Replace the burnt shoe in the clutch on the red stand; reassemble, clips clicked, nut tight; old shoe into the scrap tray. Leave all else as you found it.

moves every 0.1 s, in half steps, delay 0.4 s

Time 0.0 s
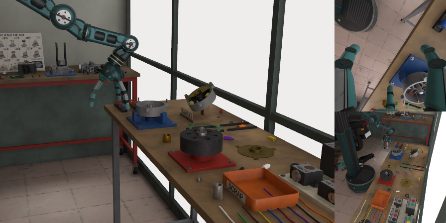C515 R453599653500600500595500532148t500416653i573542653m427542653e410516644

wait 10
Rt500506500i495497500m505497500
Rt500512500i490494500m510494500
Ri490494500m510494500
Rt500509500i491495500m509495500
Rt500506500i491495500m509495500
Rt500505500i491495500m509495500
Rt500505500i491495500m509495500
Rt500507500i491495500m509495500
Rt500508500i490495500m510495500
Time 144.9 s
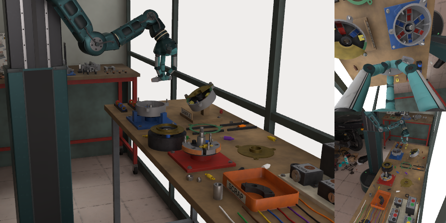C515 R506577674500600499408500539014t500496652i506503652m469518651e435541651

B500500451
B500500468
B501500487
R500498504 B508500502
B519500509
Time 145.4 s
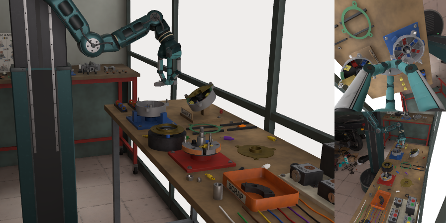C515 R509577650500600500417500556014t500496652i506503652m469518651e435541641

B532500512
B543501514
B553501518
B561501520
B566501521
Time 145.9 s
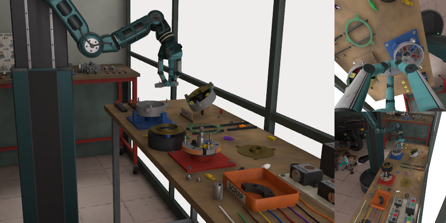C515 R511577644500600499417501556014t500496652i506503652m469518651e436541634

B568501523
R500500502 B569501523
B567501522
B563501521
R500498500 B557501519
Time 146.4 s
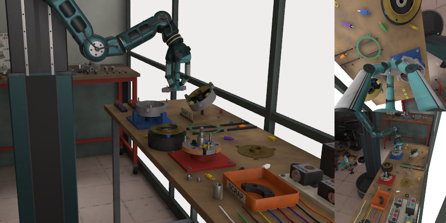C515 R519577620500600499413500550014t500496652i506503652m469518651e445541608

B549501517
B538501513
B526501508
B514500503
hold
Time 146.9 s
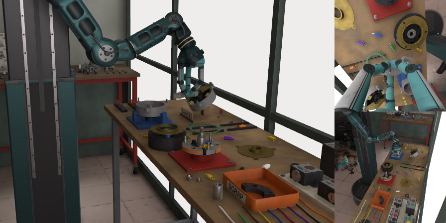C515 R528577601500600500410500544014t500496652i506503652m469518651e455541582

hold
hold
hold
hold
R502500494
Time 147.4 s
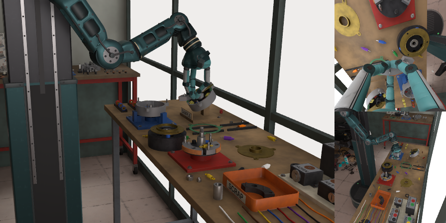C515 R530577597500600500409500542014t500496652i506503652m469518651e458541576

R502504478500506500500
R504508456502512500500
R506512430502516500500
R510516412500520500500
R510520404500522500500
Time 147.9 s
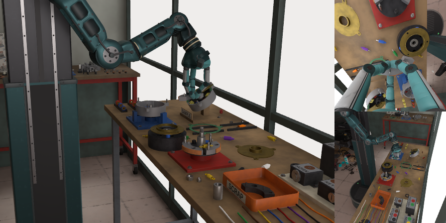C515 R530578595500600500410500544014t500496652i506503652m469518651e458541576

R512520404500524500500
R510520406500524500500
R508520410498522500500
R508516426498518500500
R506510446500514500500
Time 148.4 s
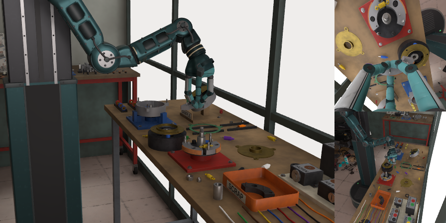C515 R533582574500600501419500559014t500496652i506503652m469518651e457543567

R504504470
hold
R500498500498500500500
hold
hold
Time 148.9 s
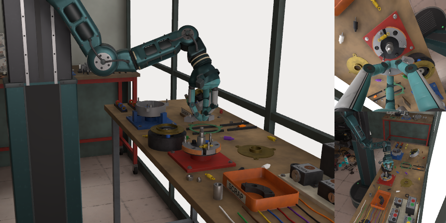C515 R534586557500600501428499570014t500496652i506503652m469518651e458544561

R502498508502502506500
R506500514502504512500
R506514514502504512500
R502532506
R498544502
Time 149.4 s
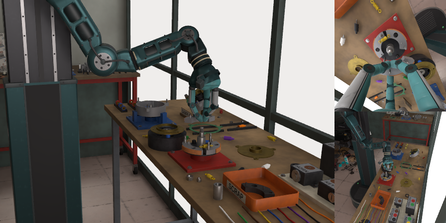C515 R534586558499600500429499570014t500496652i506503652m469518651e459543561

R498544500
R498528500
hold
hold
hold
